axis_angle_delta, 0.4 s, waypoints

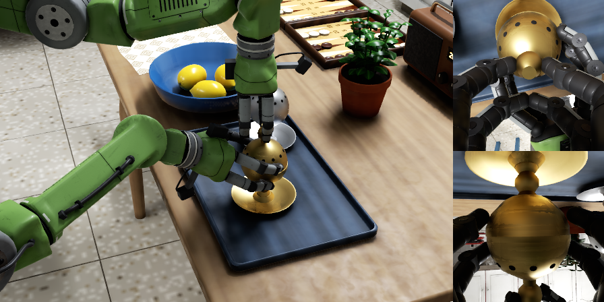R 494 59 91, 82 28 -50, -33 94 0, 71, tips 19 -43 146, 18 43 147, -18 44 146, -18 -44 146. L 488 66 158, 0 0 -100, -17 -99 0, 19, tips 19 18 146, 18 -17 146, -18 -5 141, -18 7 142. Camera 267 -811 754, 16 80 -58, 98 -20 -1

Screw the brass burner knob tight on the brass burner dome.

right position: 0.0 0.0 -0.1; rotation: -0.48 0.84 0.25 0.4; gripper: 7.0; thumb: 0.0 0.0 0.0; index: 0.0 0.0 -0.1; middle: 0.0 -4.0 -1.0; ring: 0.0 4.0 -1.0
left position: 0.1 0.5 -0.1; rotation: 0.00 0.00 -1.00 17.3; gripper: 0.5; thumb: -0.1 -1.2 -0.5; index: 0.0 1.6 -0.6; middle: 0.0 0.4 -0.1; ring: 0.0 -0.4 -0.1
